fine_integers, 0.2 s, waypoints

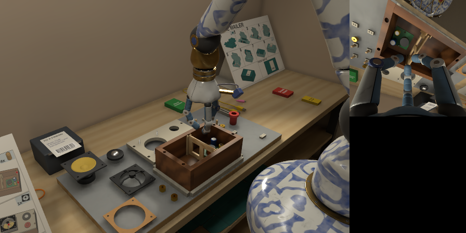R 457 -22 137, 0 -3 -100, 4 100 -3, 20, tips 0 -19 146, 16 9 146, -15 9 146. Base. Camera -30 545 584, 64 -60 -49, -68 -73 0
45701,-2247,13693,-587,-31374,463,2038,0,-1894,14581,1583,913,14578,-1502,869,14593,0,0,0

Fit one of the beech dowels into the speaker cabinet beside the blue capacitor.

48460,-6072,13904,-1145,-31381,267,1577,0,-1665,14539,1157,681,14444,-1086,636,14458,0,8,2
